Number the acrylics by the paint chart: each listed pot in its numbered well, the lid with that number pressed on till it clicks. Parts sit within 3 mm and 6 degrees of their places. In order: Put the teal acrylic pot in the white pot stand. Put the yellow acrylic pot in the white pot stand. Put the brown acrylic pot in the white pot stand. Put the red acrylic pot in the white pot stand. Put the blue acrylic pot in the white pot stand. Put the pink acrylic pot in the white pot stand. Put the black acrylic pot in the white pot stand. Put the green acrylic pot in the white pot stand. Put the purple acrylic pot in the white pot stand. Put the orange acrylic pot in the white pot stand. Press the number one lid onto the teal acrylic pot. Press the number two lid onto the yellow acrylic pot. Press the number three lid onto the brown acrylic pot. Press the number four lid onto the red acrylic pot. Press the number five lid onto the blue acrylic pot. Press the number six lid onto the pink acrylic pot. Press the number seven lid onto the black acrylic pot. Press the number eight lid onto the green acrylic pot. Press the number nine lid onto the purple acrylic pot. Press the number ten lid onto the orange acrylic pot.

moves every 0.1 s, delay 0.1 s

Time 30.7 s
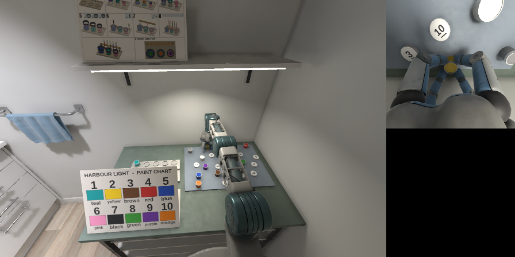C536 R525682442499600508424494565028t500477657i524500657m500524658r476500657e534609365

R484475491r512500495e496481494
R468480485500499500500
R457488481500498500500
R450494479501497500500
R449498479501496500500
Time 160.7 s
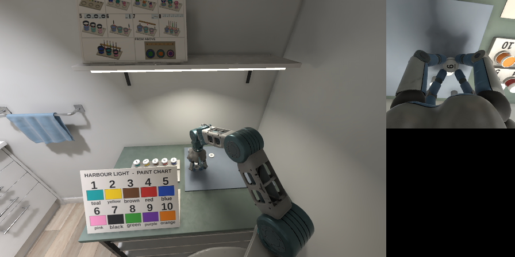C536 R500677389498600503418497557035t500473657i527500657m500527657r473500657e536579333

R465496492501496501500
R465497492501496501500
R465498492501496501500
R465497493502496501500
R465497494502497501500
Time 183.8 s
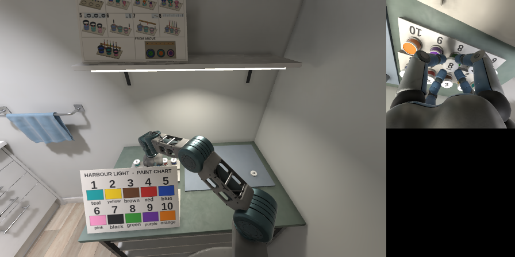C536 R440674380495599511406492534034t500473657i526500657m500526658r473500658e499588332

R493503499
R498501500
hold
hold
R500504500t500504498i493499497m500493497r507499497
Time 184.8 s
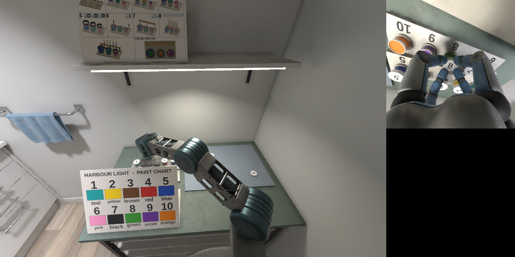C536 R437677381495599512406491534023t500477656i521500655m500520655r480500655e496591333

R501511500i497499500m500499500r502500500
R502516499
R502520500t500502500i497499499r503500499
R501524501
R501525501
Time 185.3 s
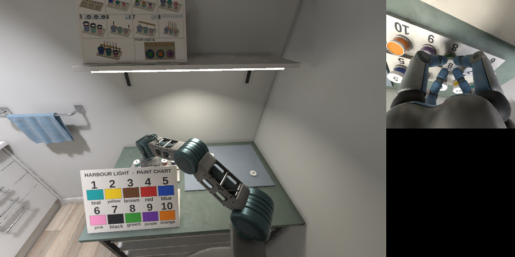C536 R436678382493599513407489534024t500476656i522500656m500519655r479500655e496591334

hold
hold
R501512501t500505498i495500499m500498500
R501502501t500504499i496500499
R501499501t500501500i499500500m500499500r501500500
R502498500t500499500i501500500m500501499r499500499
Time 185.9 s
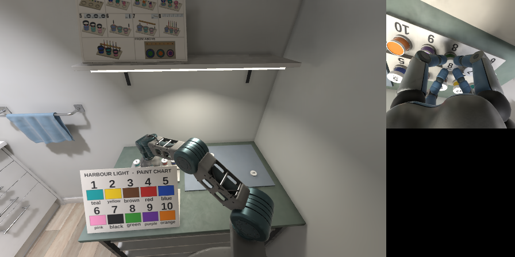C536 R438677380495599512406491534025t500476657i522500656m500520655r479500655e497590332

R502492500t500496500i503500500m500503499r497500499
R504486499t500494500i506500500m500505500r494500500
R516483499t500491501i509500501m500510502r491500502
R530484499t500493500i509500501m500511502r491500502e527486495
R544490500499502500500t500496500m500509502r492500502
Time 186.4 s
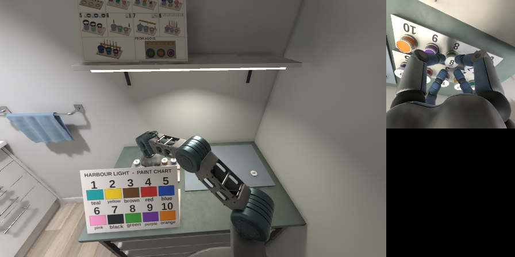C536 R442672380495599512406491534039t500468657i529500656m500526655r473500655e504585331

R553497501499503500500i504500501m500506502
R557501502498503500500r496500501
R558502502498503499500m500502501
R558502502498504499500
R556502502498504499500i501500500m500501500
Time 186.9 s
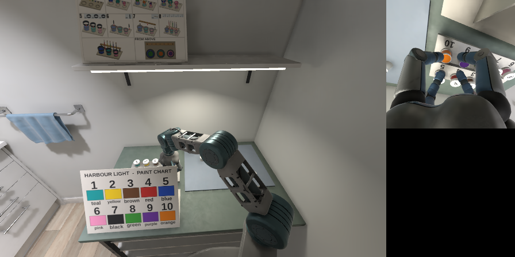C536 R471671381496599511408492539049t500466657i534500657m500534657r466500657e524578328

R557502502498504499500e536492493
R557503502498505499500e535496493
R557503502498505499500e532495495
R557502503498505500500
R556502503498505500500
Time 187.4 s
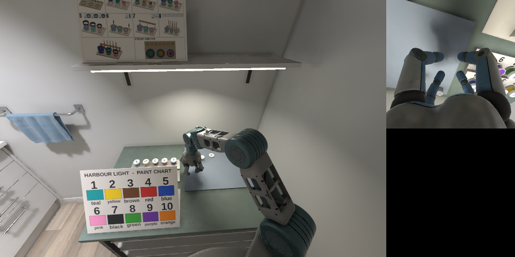C536 R501672382497600508412494547049t500466657i535500657m500534657r466500657e542574325

R557503502498505499500
R557502502498504499500
R557502502498504499500
R557502503498505499500
R557503502498505499500
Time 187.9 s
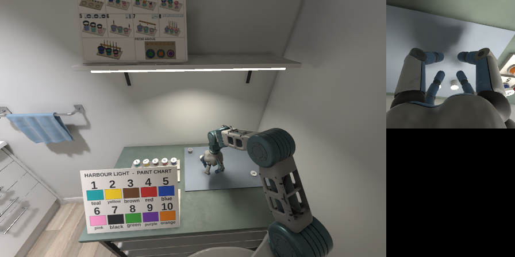C536 R532673383498600505416496554049t500466657i535500657m500534657r466500657e558571323

R557503502498505499500e526504498
R557502502498505499500e526504497
R557502502499504500500e526503499
R557502503499504500500e526504500
R557503502499504499500e525507501
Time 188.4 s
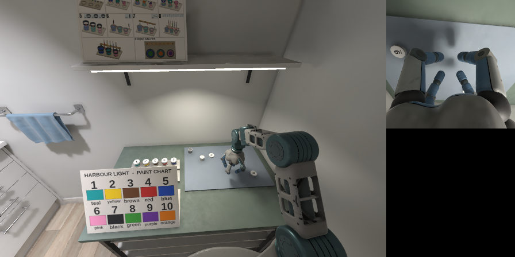C536 R562674384499600502421498561050t500466657i535500657m500534657r466500657e572572322

R556503502499504499500
R554504502499503499500
R550506502499502499500
R537509502
R523511501500501500500
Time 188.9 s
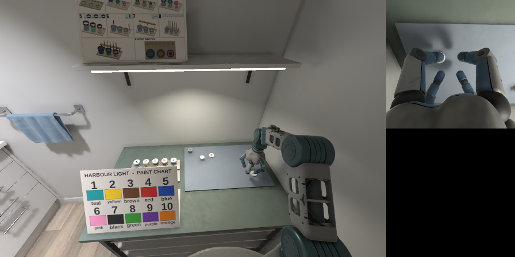C536 R590677386500600500424500565050t500466657i535500657m500534657r466500657e583577323

R511507500
hold
R500500500
hold
R499502501
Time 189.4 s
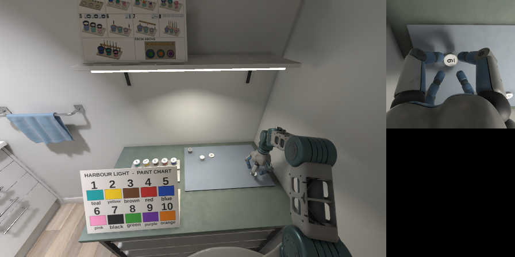C536 R595680386500600500424500566050t500466657i535500657m500534657r466500657e585578324

R499510501t500503499i495500499m500495499r504500499
R500519501t500502500i497500500m500498500r502500500
R500519500t500502499i496500499m500495499r504500499
R500514500t500503501i497500501m500496501r503500501
R499509499t500504501i496500501r503500501
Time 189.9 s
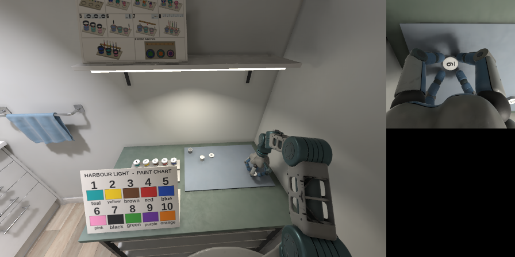C536 R594686386500600500425500566044t500468657i531500657m500531657r469500657e585581327

R500506500t500503501m500496501r503500501
Rt500505500i495500500m500495500r504500500
Rt500506500i494500500m500494500r505500500
Rm500494500r505500500
Rt500501499i498500499m500498499r501500499
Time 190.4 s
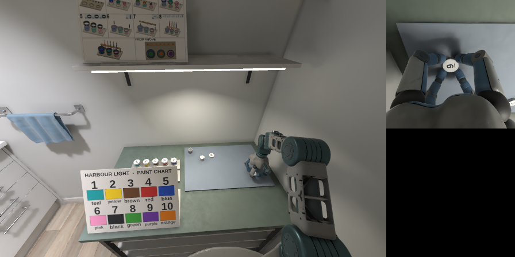C536 R594687387500600500424500566035t500473658i527500658m500527658r473500658e585581328

Rt500503498i494500497m500494497r505500497
hold
Ri495500498r505500498
R500502499r504500499
R499496499
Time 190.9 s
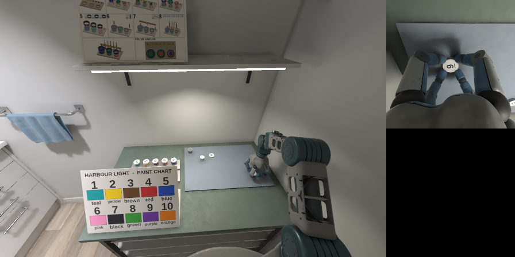C536 R594687386500600500425500566034t500473657i527500657m500526657r474500657e585581327

R495490499
R488484499m500495499
R478486499500499500500
R470490500e486493495
R465494499500498500500e484494495
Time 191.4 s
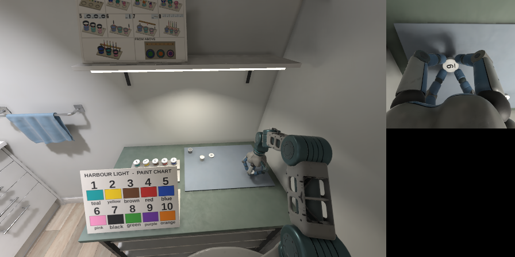C536 R586681386500600500424500565034t500473657i527500657m500526658r473500657e581577325

R465496498501498500500e484494496
R464497499501497500500e484496497
R464498499501497501500
R464498499501497501500
R464498499501497501500
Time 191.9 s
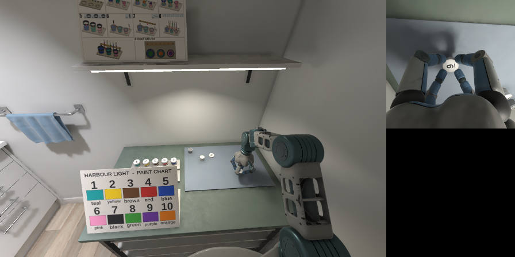C536 R567679385499600502421498561034t500473657i527500657m500526658r473500657e572575323

R463498498500497500500
R464498498501497500500
R464498499501496501500
R465498499501497501500
R464498499501497501500
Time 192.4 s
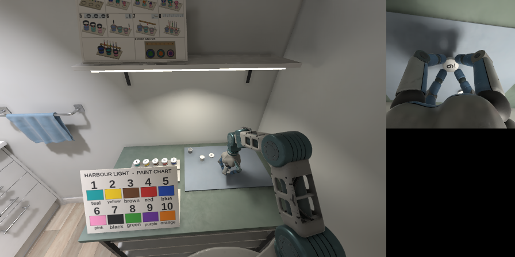C536 R547678384499600504418497557034t500473657i527500657m500526658r473500657e563573324

R464498498501496500500
R464498498501496500500
R464498499501496501500
R464498499501496501500
R464498498502497500500e483502499
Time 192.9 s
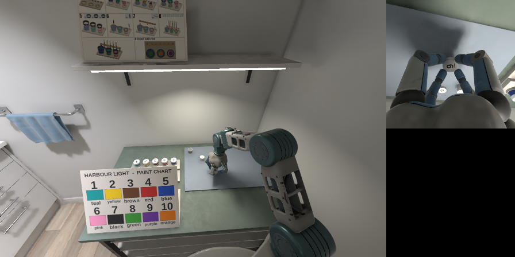C536 R528677383498600506414495550034t500473657i527500657m500526658r473500657e554573324

R464498498502497500500e482504501
R465498499501496501500e483502503
R464498499501496501500e483503502
R464498499501497501500
R464498498502496500500
